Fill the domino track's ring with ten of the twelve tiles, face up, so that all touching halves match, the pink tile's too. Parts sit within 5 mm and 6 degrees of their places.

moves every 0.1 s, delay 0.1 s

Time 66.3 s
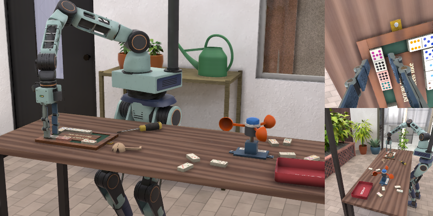C514 R389634700500600500538500593046e392523777

R532481487500510500500e512485489
R542488484501513500500e515487481
R547494482501515500500e517489476
R548498481500515500500e518492475
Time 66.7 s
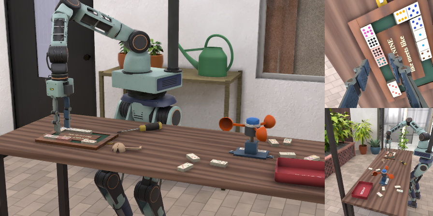C514 R407627692500600500555500583046e399515769

R547500482500515500500e519494475
R548500481500516500500e520495474
R547500481500515500500e521496474
R547500481500515500500e523498474
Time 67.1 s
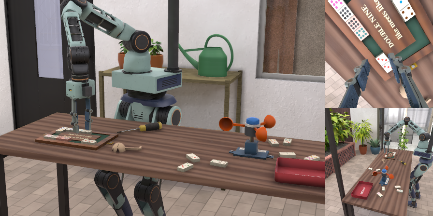C514 R428627684500600500573500568046e408513757

R546500482500515500500e524499475
R547499482499515500500e525499476
R543499483499514500500
R539499485500513499500
